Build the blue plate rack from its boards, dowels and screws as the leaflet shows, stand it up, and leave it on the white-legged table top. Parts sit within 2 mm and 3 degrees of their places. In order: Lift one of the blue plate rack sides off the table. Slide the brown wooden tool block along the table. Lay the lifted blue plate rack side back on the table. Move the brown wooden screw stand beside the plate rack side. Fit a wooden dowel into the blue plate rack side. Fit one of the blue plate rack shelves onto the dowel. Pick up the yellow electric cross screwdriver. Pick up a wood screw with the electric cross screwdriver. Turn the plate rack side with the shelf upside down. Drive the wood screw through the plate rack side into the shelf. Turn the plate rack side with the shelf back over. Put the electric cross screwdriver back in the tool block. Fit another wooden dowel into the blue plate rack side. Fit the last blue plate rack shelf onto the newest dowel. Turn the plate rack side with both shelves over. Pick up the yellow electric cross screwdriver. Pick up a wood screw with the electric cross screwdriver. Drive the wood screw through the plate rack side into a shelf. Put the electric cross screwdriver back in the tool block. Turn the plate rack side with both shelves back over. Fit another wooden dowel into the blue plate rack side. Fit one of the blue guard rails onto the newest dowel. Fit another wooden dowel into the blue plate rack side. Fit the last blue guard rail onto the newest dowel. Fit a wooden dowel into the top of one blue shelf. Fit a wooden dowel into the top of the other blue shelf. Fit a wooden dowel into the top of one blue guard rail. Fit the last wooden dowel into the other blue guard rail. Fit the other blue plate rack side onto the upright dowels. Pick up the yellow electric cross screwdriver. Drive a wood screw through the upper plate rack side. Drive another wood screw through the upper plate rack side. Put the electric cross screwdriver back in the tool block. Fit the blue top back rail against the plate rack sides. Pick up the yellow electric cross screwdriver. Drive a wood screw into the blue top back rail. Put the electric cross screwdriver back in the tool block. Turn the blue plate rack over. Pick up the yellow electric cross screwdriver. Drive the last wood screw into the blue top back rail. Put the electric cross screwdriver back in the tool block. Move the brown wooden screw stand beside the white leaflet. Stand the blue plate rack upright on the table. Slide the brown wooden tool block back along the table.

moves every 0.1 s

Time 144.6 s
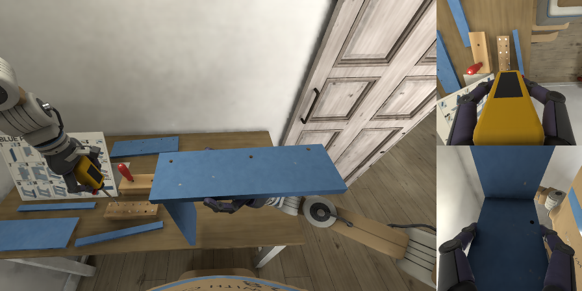C548 R497578300416446497504500400103t500439646i500558647e601598266 L411611317502600500504500400035t500526645i500475646e375531279

hold
hold
hold
hold
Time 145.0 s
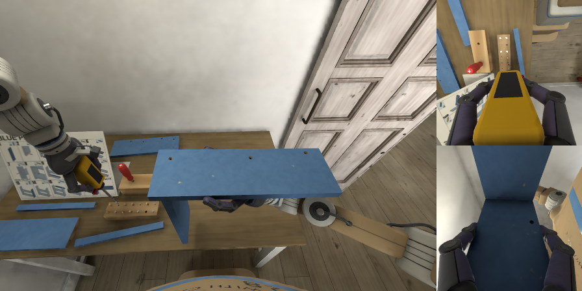C548 R498579299416446497504500400103t500439646i500558647e604597264 L412612316503600500504500400035t500526645i500475646e378531276

hold
hold
hold
hold
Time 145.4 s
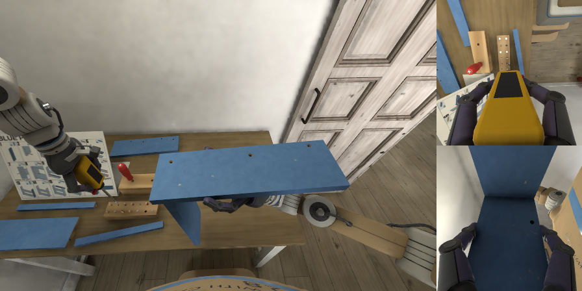C548 R497579300416446497504500400103t500439646i500558647e603597265 L412611316502600500504500400035t500526645i500475646e377531277

hold
hold
R501496498
hold
